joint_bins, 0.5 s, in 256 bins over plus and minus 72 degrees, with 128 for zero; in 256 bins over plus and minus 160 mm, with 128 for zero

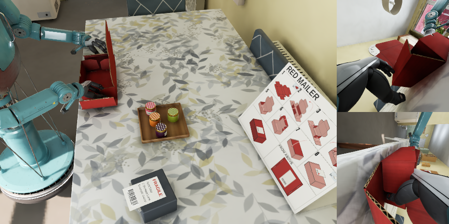R joints 22 36 -46 98 45 -24 -74, 498 -118 26, 77 3 -64, -3 100 1, 0, tips 15 40 124, 21 52 126, 5 53 125. L joints 11 16 -3 70 124 -55 -119, 506 169 49, 61 -59 -53, -29 45 -84, 64, tips 15 -7 124, 21 -87 125, 4 -86 125. Torso joints 319. Base. Camera 636 -1051 831, 11 69 -71, 99 -17 -1

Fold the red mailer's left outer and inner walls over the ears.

128 128 128 128 128 128 128 0 128 128 128 128 128 128 128 128 128 129 130 121 139 121 133 138 110 129 115 127 128 136 128 128 134 127 128 128 128 128
